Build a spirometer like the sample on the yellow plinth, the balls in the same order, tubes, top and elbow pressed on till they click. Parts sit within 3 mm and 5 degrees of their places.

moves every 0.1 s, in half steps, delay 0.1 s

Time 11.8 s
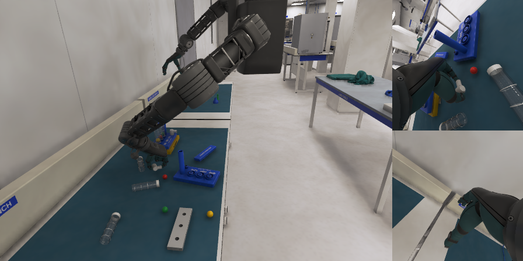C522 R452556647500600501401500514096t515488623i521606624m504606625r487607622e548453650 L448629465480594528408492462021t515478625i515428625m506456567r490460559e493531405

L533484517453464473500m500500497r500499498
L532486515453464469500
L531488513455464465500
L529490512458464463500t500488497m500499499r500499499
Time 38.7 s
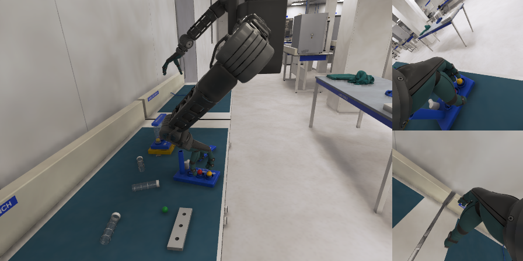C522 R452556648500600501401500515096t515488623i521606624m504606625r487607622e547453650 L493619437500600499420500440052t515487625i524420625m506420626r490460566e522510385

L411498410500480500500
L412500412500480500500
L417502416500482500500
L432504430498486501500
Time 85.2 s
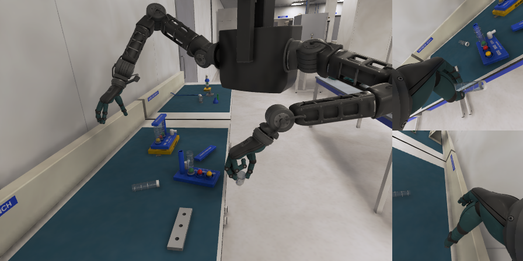C522 R399579492499600500438500422096t515488623i521606624m504606625r487607622e445475576 L525607411498599490599501488023t516474624i524437626m507435625r490457556e638543407

L460490558470560513500
L461490557471560514500
L462492559473560518500
L461490557476560521500
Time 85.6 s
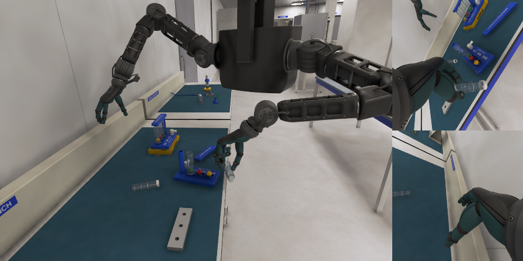C522 R399579492499600500438500422096t515488623i521606624m504606625r487607622e445475576 L516605423481594472584501446023t516474624i524437626m507435625r490457556e631544404

L464492553480558523500
L462492552482558527500
L462494552485558527500
L461492550487556528500e463500491
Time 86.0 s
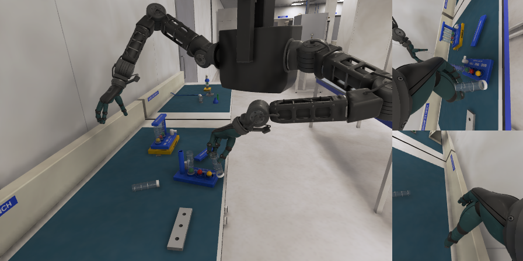C522 R399579492499600500438500422096t515488623i521606624m504606625r487607622e445475576 L507603435453584472554502416023t516474624i524437626m507435625r490457556e625546403

L462492547490546524500
L462492544493536519500
L467496541498524511500
L471500536500514507500
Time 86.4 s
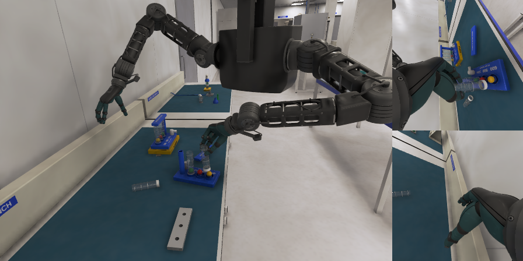C522 R399579492499600500438500422096t515488623i521606624m504606625r487607622e444475576 L498600446432572486522502402023t516474624i524437626m507435625r490457556e617547401

L482508524
L491518511498502501500
L497516502
hold
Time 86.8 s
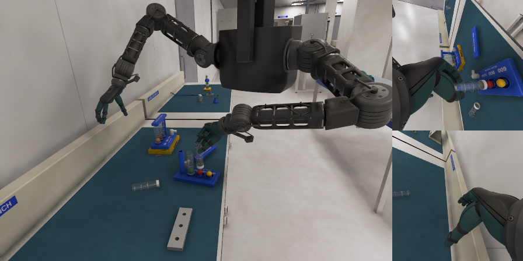C522 R399579492499600500438500422096t515488623i521606624m504606625r487607622e444475576 L493602451429570490515502401023t516474624i524437626m507435625r490457556e612550402

hold
Lm499505498r499501500
Li499506498
hold
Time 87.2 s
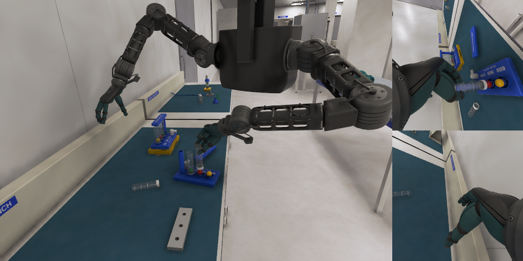C522 R399579492499600500438500422096t515488623i521606624m504606625r487607622e445475576 L493603451429570490515501401023t516474624i524437626m506435625r489457556e611551402

Lr500501501
hold
Li499507498
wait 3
L503512501499500503500
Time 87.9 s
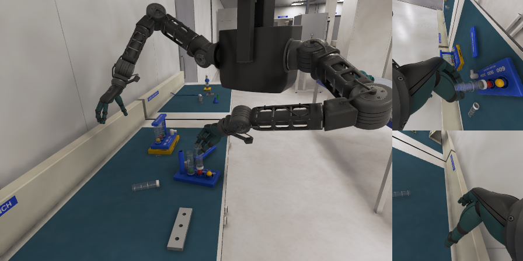C522 R399579492499600500438500422096t515488623i521606624m504606625r487607622e445475576 L493603451429570490515501401023t516474624i524437626m506435625r489459557e611551402

L503522501498500504500
L503528501498500504500
L500526500
L500524500
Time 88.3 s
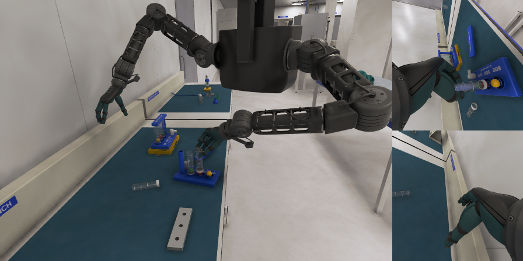C522 R399579492499600500438500422096t515488623i521606624m504606625r487607622e445475576 L494607451428568489515501401023t516474624i524437626m506435625r489459557e612553402

L500522500
L500520500
L500516500
L500510500
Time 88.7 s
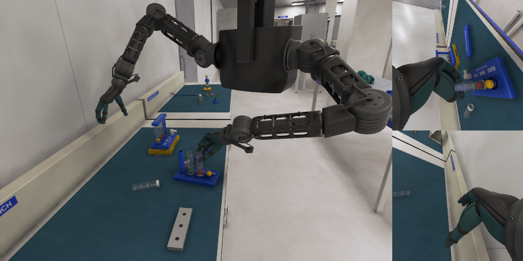C522 R399579492499600500438500422096t515488623i521606624m504606625r487607622e445475576 L494612451428568489515501401023t516474624i524437626m506435625r489459557e612555403

hold
hold
Lt501494499i499503499m500502499r500501500
Lt501500500i500500501m500500501r500499500
Lt500502500i500498500m500498500r500499500
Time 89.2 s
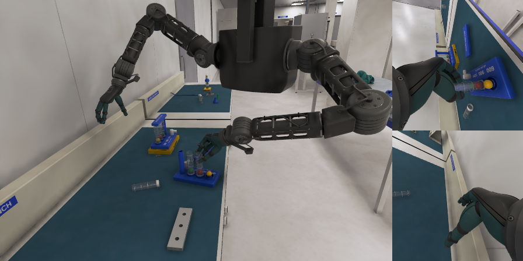C522 R399579492499600500438500422096t515488623i521606624m504606625r487607622e444475576 L494612451428568489515501401023t515474624i524437626m506435625r489459557e612556404

Lt500504500i500496500m500496500r500499500
Lt500506500i500490499m500492499r500501502
Lm500494500r500501505
Lt500501500i500495500r501502506
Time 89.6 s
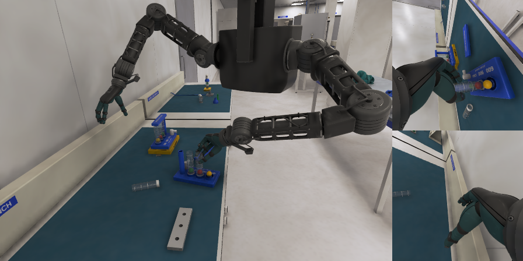C522 R399579492499600500438500422096t515488623i521606624m504606625r487607622e444475576 L494613451428568489515501401032t515479625i524432626m506431625r489458557e612556404

Lr501501506
L500494500
L500484500r500500503e498486494
L499468498
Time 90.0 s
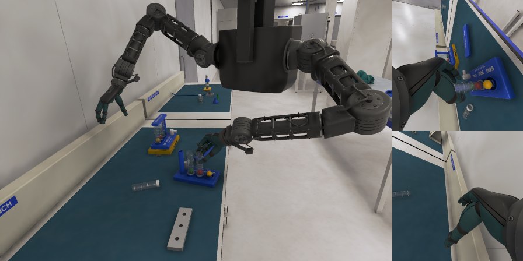C522 R399579492499600500438500422096t515488623i521606624m504606625r487607622e445475576 L494612451428568489515501401038t515480625i524427626m506427625r490460564e612556404

L499454498
L500446500
L501444502
L501446502
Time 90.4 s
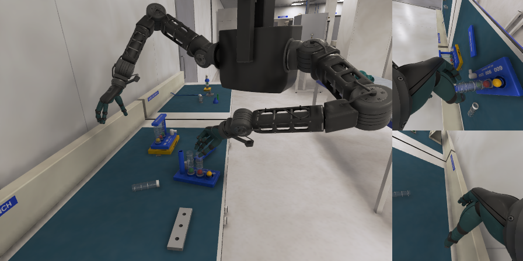C522 R399579492499600500438500422096t515488623i521606624m504606625r487607622e445475576 L494604451428568489515501401038t515480625i524427626m506427625r490460566e612551402

L500456500
L500464500
L500472500
L500482500
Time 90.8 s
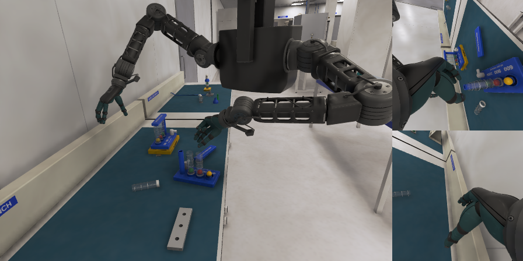C522 R399579492499600500438500422096t515488623i521606624m504606625r487607622e445475576 L494594451428568489515501401038t515480625i524427626m506427625r490460566e613547401

hold
hold
hold
L490498499t500510500i500491500m500490500
L479498497
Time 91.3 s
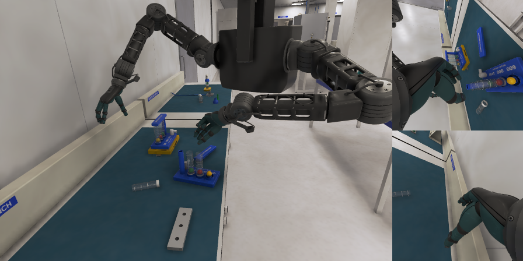C522 R399579492499600500438500422096t515488623i521606624m504606625r487607622e445475576 L494592451428568489515501401038t515480625i524427626m506427625r490460566e613547400

L458502492499500496500
L439512488501498490500e431500498
L411518482504496481500e396498502
L392524479504496473500e374500513
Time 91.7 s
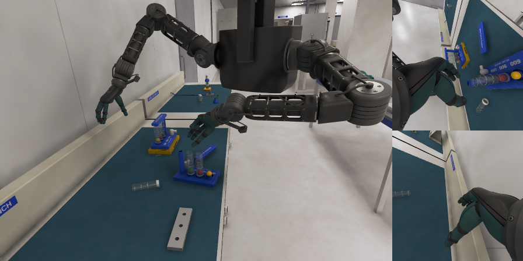C522 R399579492499600500438500422096t515488623i521606624m504606625r487607622e444475576 L486593450430571489516500401056t515489625i524418626m506418625r490460566e604547400

L381528476504496471500e359502527
L382534478506496469500e364502541
L392544479505494472500e370506554
L402554479504494473500e380508566
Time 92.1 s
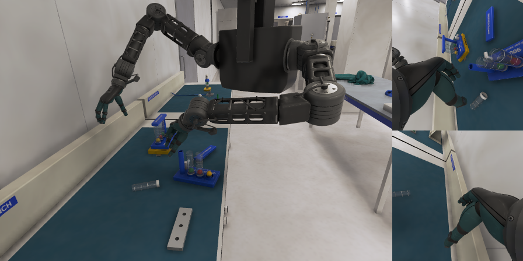C522 R399579492499600500438500422096t515488623i521606624m504606625r487607622e445475576 L463599445447584491518501402057t515490625i524418626m506417625r490460566e576548405

L424564484503494476500e397512569
L446566488503496479500
L472562490503498486500
L487554494500498493500
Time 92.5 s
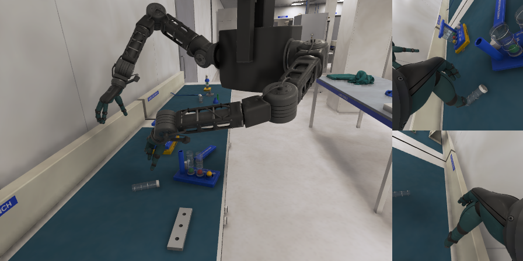C522 R399579492499600500438500422096t515488623i521606624m504606625r487607622e445475576 L446612442463593492521500402057t515490625i524418626m506417625r490460566e554550419

L497542495
L499532498
L499518498
L500506500
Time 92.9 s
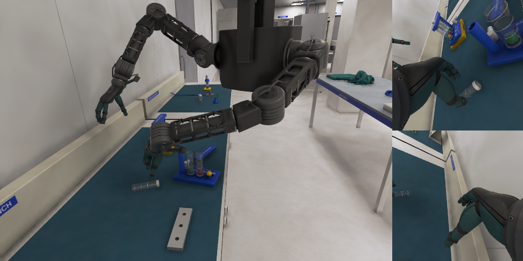C522 R399579492499600500438500422096t515488623i521606624m504606625r487607622e445475576 L445621441466594492522500402057t515490625i524418626m506417625r490460566e549554426

hold
hold
hold
L500512500502500499500t500496500i500503500m500504500
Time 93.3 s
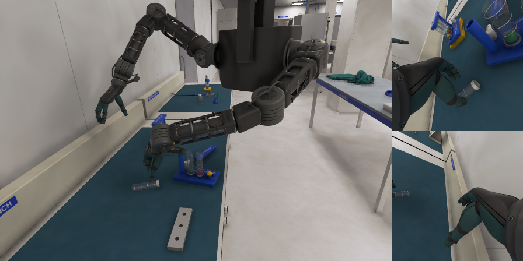C522 R399579492499600500438500422096t515488623i521606624m504606625r487607622e445475576 L445622441466594492522500402057t515490625i524418626m506417625r490460566e549554426

L500524500t500494500i500505500m500505500
L500536500501498497500i500505500m500505500
L499538498t500496500i500506500m500505500
L500536500t500496500i500506500m500505500
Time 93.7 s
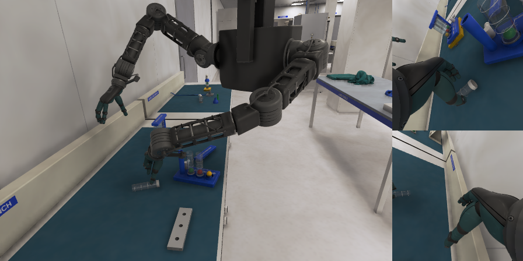C522 R399579492499600500438500422096t515488623i521606624m504606625r487607622e445475576 L445627441467594492523500403048t515485625i524422626m506422625r490460566e548556428

L500530500t500496500i500506500m501505500
L500522500t500496500i500506500m501505500
L498516501t500496500i500507500m500505500
L500510500t500495500i500507500m500505500
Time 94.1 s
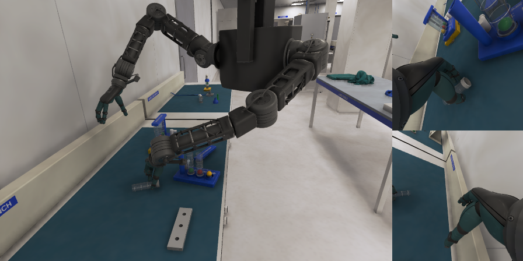C522 R399579492499600500438500422096t515488623i521606624m504606625r487607622e445475576 L445633441468594492523500403036t515480625i524430626m507428625r490460566e546558432

Lt500495500i500507500m500505500
Lt500495500i500507500m500505500
Lt500499500i499502500m500505500
Li499501499m500505500
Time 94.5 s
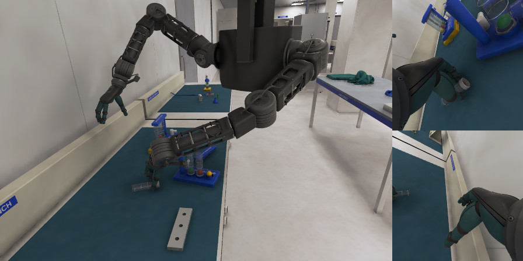C522 R399579492499600500438500422096t515488623i521606624m504606625r487607622e445475576 L445634441468594492523500403026t515476625i525437626m506435625r490460566e546559433

Lt500494499i499505499m500501500
Lt501489498i499507499m500502499r500500498
L500498500t501484497i499509498m500503498r500500497
L500488500i499509497m499505497r500500497
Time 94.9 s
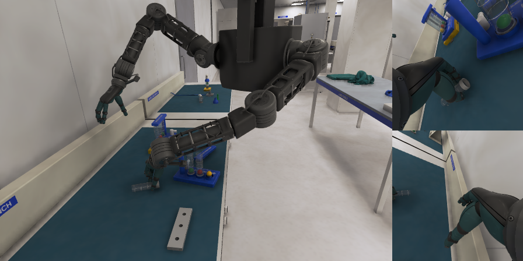C522 R399579492499600500438500422096t515488623i521606624m504606625r487607622e445475576 L445634441468594492523500403025t515477625i524438626m507436626r490460566e546559433

L498474504500498500500r500500497
L493466526500492500500r500500497e511484473
L487466552500484500500r500500497e511482473
L480466578500472500500
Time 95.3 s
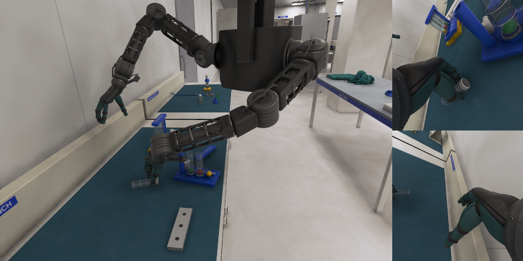C522 R399579492499600500438500422096t515488623i521606624m504606625r487607622e445475576 L444630443468594491525500403023t514476625i524439626m506437625r490460561e547557430

L478470589500462500500r500499497
L480476581502464499500e496490501
L483482564503470501500e494502509
L487488552503478501500m500504499r500499498e494508513
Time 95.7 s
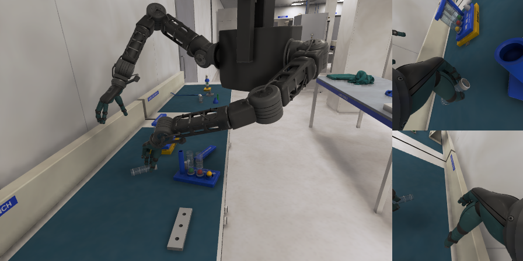C522 R399579492499600500438500422096t515488623i521606624m504606625r487607622e445475576 L440623460471594484547499412023t514476625i524439626m506437625r490459558e548553427

L490492543500484500500e492504513
L492506524500490500500e494510513
L498518511r500498499e496516512
L501516502e500514507
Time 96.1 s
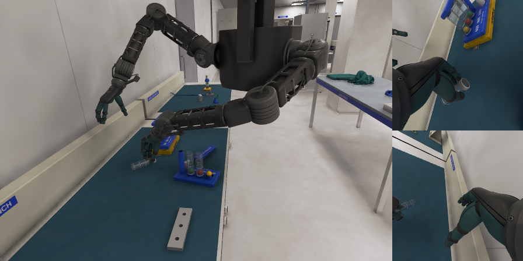C522 R399579492499600500438500422096t515488623i521606624m504606625r487607622e445475576 L438622468473594481557500418023t514476625i524439626m506436625r490458556e546555430

hold
L499500498
hold
L500502500
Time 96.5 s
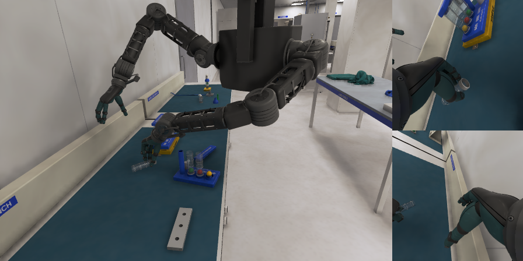C522 R399579492499600500438500422096t515488623i521606624m504606625r487607622e445475576 L438624469472594481558500418023t514476625i524439626m506436625r490456555e546557431

L500508500497500502500
L500514500496500505500
L503520501496500505500
L503524501496500505500e507522507
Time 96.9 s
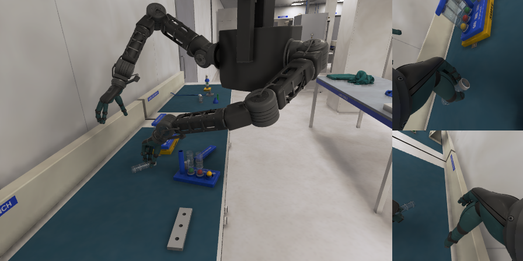C522 R399579492499600500438500422096t515488623i521606624m504606625r487607622e445475576 L438626469470593479558500418023t514476625i524439626m506436625r490456555e546557431

L501524502e508526512
L500522500e503522512
L499518498e499514510
L499518498t503486496m500505498
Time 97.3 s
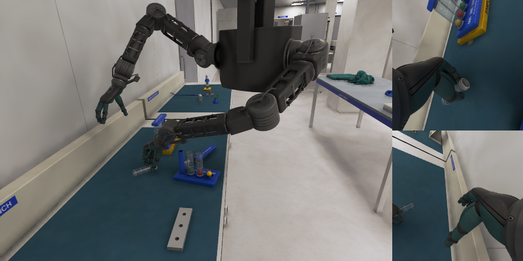C522 R399579492499600500438500422096t515488623i521606624m504606625r487607622e445475576 L438631469469592478558500418023t514476625i524439626m506436625r490456555e548562433

L500516500
L500514500
hold
hold
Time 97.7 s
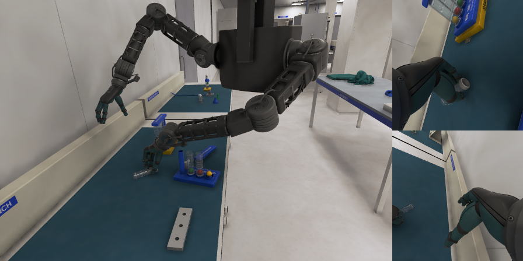C522 R399579492499600500438500422096t515488623i521606624m504606625r487607622e445475576 L438634468469592478558500418023t515476624i524438626m506437625r490456555e548563435

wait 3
Lt501493499i499504499m500502499
Lt500499500i500501500m500501500
Lt500502500i500498500m500498500
Lt500504500i500496500m500496500
Lt500506500i500487499m500491500r500501503
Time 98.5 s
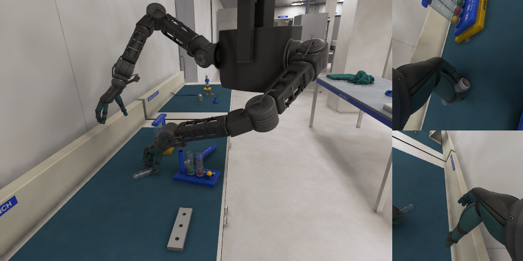C522 R399579492499600500438500422096t515488623i521606624m504606625r487607622e445475576 L438634469469592478558500418027t515478625i525437626m506435625r490456555e548563435

Li499488499r500503506
Lt500499500i499493499r500503506
Li500499500r500502506
L500494500i500502500r500500505
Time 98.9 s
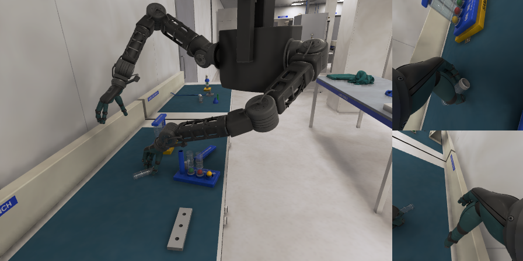C522 R399579492499600500438500422096t515488623i521606624m504606625r487607622e445475576 L438634469469592478558500418040t515481625i524426625m506427625r490460561e548564435

L500482500
L500462500r500500502
L500442500
L500430500
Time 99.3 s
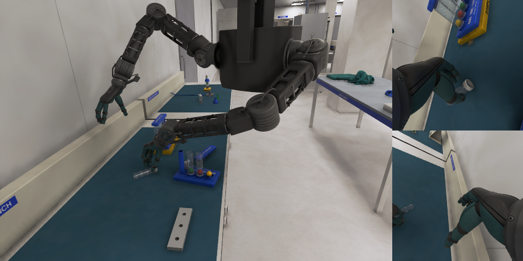C522 R399579492499600500438500422096t515488623i521606624m504606625r487607622e445475576 L438629469469592478558500418037t515480625i524427625m506427625r490460566e548562433

L500426500
L500432500
L500444500
L501458502
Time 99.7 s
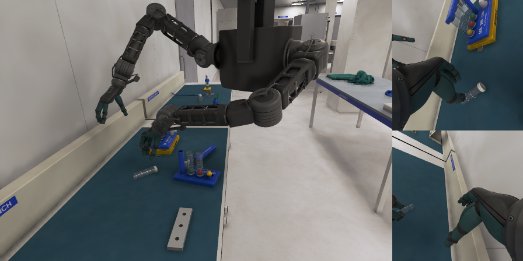C522 R399579492499600500438500422096t515488623i521606624m504606625r487607622e445475576 L438614469469592478558500418037t515480625i524427625m506427625r490460566e548556428

L500468500
L500480500e496482493
Le499490496
L500498500
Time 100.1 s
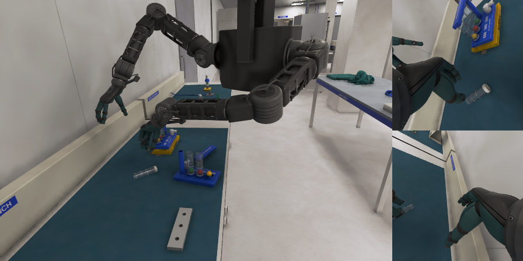C522 R399579492499600500438500422096t515488623i521606624m504606625r487607622e445475576 L438608469469592478558500418037t515480625i524427625m506427625r490460566e548553426

hold
hold
hold
R500498500 L500500500
R500490500e499494503 L500492500e498490501
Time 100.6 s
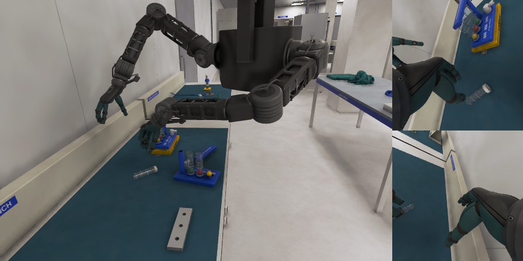C522 R399579492499600500438500422096t515488623i521606624m504606625r487607622e445475576 L438608469469592478558500418037t515480625i524427625m506427625r490460566e548552426

R500476500e499478503 L500476500e498474501
R500460500e498462501 L500460500e500460500
R500450500e503452501 L500450500e500452500
R500446500e504450502 L500446500e499452498
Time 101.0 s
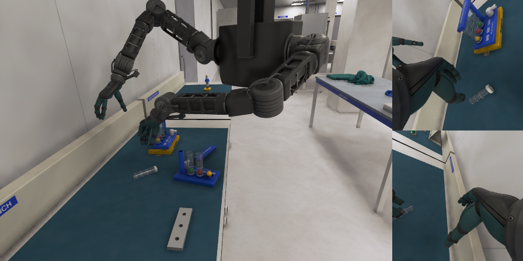C522 R399572492499600500438500422096t515488623i521606624m504606625r487607622e445470576 L438602469469592478558500418037t515480625i524427625m506427625r490460566e548548426

R500450500e503454501 L500450500e499454498
R500456500e500456500 L499456498e500456500
R500458500e499456498 L500458500e500456500
R500460500e499458498 L500458500e498458501
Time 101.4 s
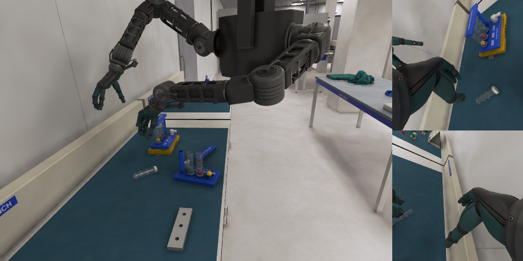C522 R399562492499600500438500422096t515488623i521606624m504606625r487607622e445460577 L438592468469592478558500418037t515480625i524427625m506427625r490460566e548538426

R500468500e496464498 L500468500e499462503
R500484500e494478499 L500484500e499476503
hold
hold
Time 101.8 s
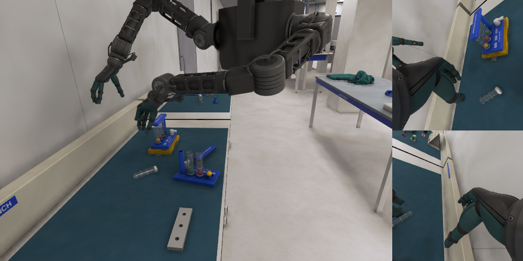C522 R399557492499600500438500422096t515488623i521606624m504606625r487607622e445453576 L438586469469592478558500418037t515480625i524427625m506427625r490460566e548530426

hold
hold
hold
B500499494
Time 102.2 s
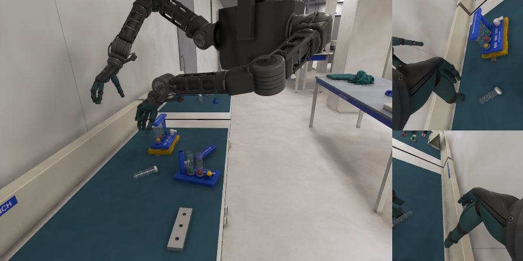C522 R399557492499600500438500422096t515488623i521606624m504606625r487607622e444453576 L438586469469592478558500418037t515480625i524427625m506427625r490460566e548530426

B500499483
B500500468
B501501454
R498500501 B501501442
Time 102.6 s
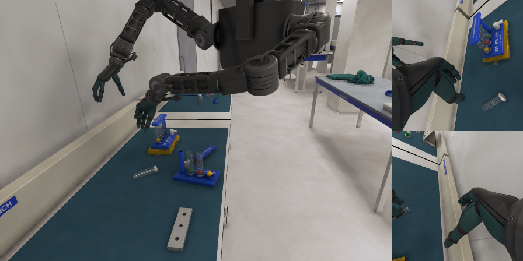C522 R397557503499600500433500426096t515488623i521606624m504606625r487607622e447453582 L434586477468592480552500415037t515480625i524427625m506427625r490460566e543530427

B501501433
B501500427
B501500424
B500501425
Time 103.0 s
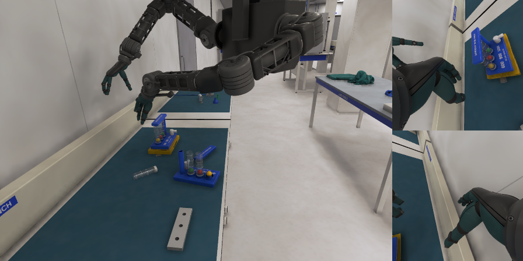C522 R395557536499600500419499441096t515488623i521606624m504606625r487607622e460453602 L427586502464592487535500406037t515480625i524427625m506427625r490460566e525530432

R502500499 B500501428
B501500434
L497498499 B501500443
B500501454
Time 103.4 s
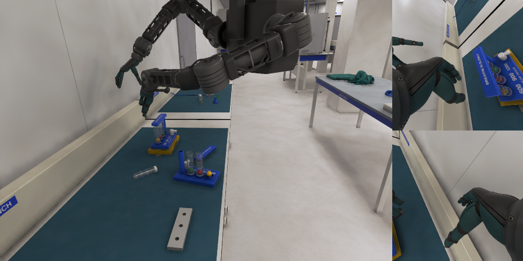C522 R401556569499600500409499458096t515488623i521606624m504606625r487607622e478453621 L425586530462592494515500401037t515480625i524427625m506427625r490460566e506530441

B500501468
B500500482
hold
hold
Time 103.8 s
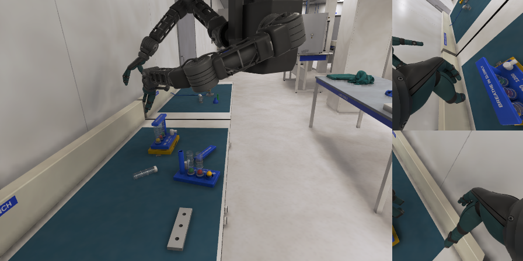C522 R406556582499600500406499466096t515488623i521606624m504606625r487607622e489453629 L426586541462592497506500400037t515480625i524427625m506427625r490460566e498530447

hold
hold
hold
L501500490t500506500i500494500m500494500
L500500478t500510500i500490500m500490500
